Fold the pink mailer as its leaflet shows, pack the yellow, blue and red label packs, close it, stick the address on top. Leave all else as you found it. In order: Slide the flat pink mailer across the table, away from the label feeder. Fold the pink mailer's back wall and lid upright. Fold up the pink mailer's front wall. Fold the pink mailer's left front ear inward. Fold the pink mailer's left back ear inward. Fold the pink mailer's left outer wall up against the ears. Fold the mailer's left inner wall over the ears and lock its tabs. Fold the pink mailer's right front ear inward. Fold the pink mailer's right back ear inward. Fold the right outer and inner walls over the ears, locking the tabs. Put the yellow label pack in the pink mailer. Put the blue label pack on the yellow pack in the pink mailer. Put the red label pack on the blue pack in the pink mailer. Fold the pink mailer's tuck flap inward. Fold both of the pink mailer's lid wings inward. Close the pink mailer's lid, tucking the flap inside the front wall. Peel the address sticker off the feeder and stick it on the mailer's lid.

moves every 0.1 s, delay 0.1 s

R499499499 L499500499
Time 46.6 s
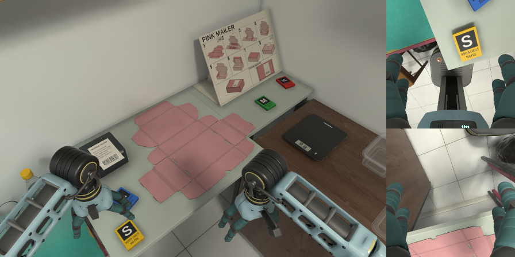C546 R533666327500600500407500464112t519434631i519566631m481566631r481434631e583629272 L441663327500600500593500536112t519566631i519434631m481434631r481566631e413624257

R499498499 L499498499
R499495499e500496501 L499495499e500496501
R500490499e500491500 L500490498e500491501
R500484498e500485500 L500485498e500485500
R500479498e500479500 L500479498e500479500
R499473498e499474500 L499473499e501475501
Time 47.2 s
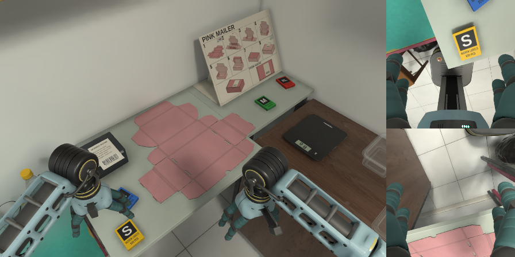C546 R533663327500600500407500464112t519434631i519566631m481566631r481434631e583627272 L441660327500600500593500536112t519566631i519434631m481434631r481566631e413622257

R499468499e499470501 L499468499e501472501
R499463499e497468500 L499464499e502471502
R500465499e498468500 L499465499e502471501
R500467498e499469500 L499468498e501471501
R500470498e500470501 L500470498e500471501
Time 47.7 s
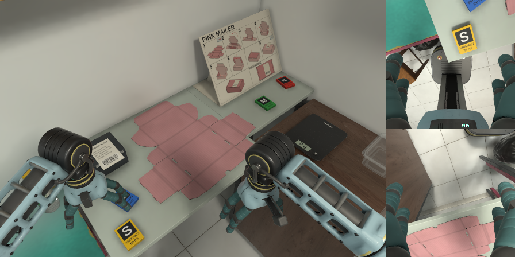C546 R533651327500600500407500464112t519434631i519566631m481566631r481434631e582615272 L441648327500600500593500536112t519566631i519434631m481434631r481566631e414611257

R499468499e499470501 L500469498e501471501
R499470499e499470501 L500470499e501471501
R499469499e499470501 L499469499e501471501
R499471498e500470501 L499471499e500471501
R499470498e500470501 L499470498e500471501
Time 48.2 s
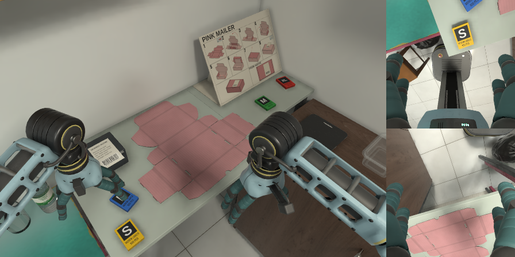C546 R533640327500600500407500464112t519434631i519566631m481566631r481434631e582604272 L441637327500600500593500536112t519566631i519434631m481434631r481566631e414600257

R500470498e500471501 L499471498e500471501
R500469499e499470501 L499469498e501471501
R500470499e500470501 L499470499e500471501
R499470499e499469501 L500470499e500470501
R499469498e500469501 L500470499e500470501
